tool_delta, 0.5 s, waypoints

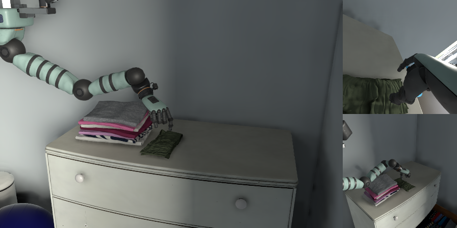R -35 499 1305, 12 99 -4, 67 -11 -73, 41, tips 15 8 124, 24 85 126, 5 44 75, -11 40 66, -27 38 60. Base. Camera 1447, 0 32 95, 100 -1 0

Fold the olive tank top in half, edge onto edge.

R467519506502506467475t500517500i499482500m500500500r500500500l500500500 B500500500
